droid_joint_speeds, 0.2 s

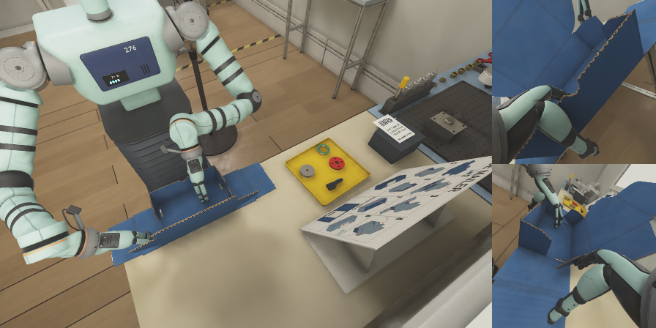R joints 45 40 -22 87 107 -95 -2, 523 -173 832, -17 8 -98, 43 90 0, 81, tips 13 -10 103, 17 87 105, 3 90 105. L joints 42 29 -53 120 47 -113 100, 433 47 794, 2 1 -100, -99 13 -1, 81, tips 13 6 103, 18 -89 104, 3 -90 105. Torso joints 208. Base. Camera 859 9 1463, -52 26 -81, 49 87 -4

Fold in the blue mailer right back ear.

[-0.11, -0.05, -0.08, 0.41, -0.27, 0.14, 0.15, 0.00, 0.000, 0.000, 0.000, 0.005, 0.004, 0.001, 0.000, 0.000, 0.000, 0.00, 0.00, 0.00, 0.00, 0.00, 0.00, 0.00, 0.15, 0.000, 0.000, 0.000, 0.000, 0.000, 0.000, 0.000, 0.000, 0.000, 0.000, 0.000, 0.000, 0.00]
